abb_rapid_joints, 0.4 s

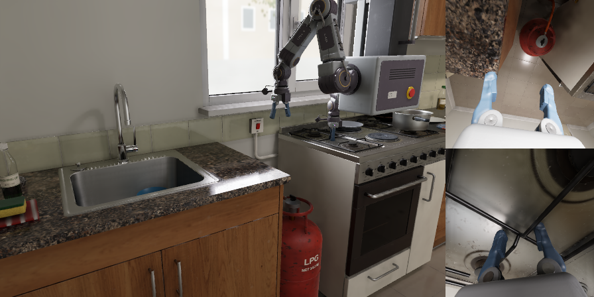R joints 111 11 19 97 22 -15 -59, 394 -199 180, 0 0 -100, 77 -64 0, 44. L joints 170 -1 -21 142 -5 -29 -18, 254 295 379, 0 0 -100, 0 -100 0, 72. Torso joints 599. Base. Camera -777 1156 616, 84 -47 -28, -49 -87 -2
T_ROB_R: MoveAbsJ [111.4,10.8,19.1,96.7,22.3,-14.9,-58.8], vmax, fine, tool0;
T_ROB_R: g_MoveTo 44.0;
T_ROB_L: MoveAbsJ [169.5,-1.0,-21.4,141.8,-5.4,-28.7,-18.4], vmax, fine, tool0;
T_ROB_L: g_MoveTo 72.0;
Set_torso [598.7];
Set_base [0.0,0.0,0.0];

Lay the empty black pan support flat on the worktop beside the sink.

T_ROB_R: MoveAbsJ [110.7,10.7,19.0,96.2,22.0,-14.3,-58.9], vmax, fine, tool0;
T_ROB_R: g_MoveTo 4.0;
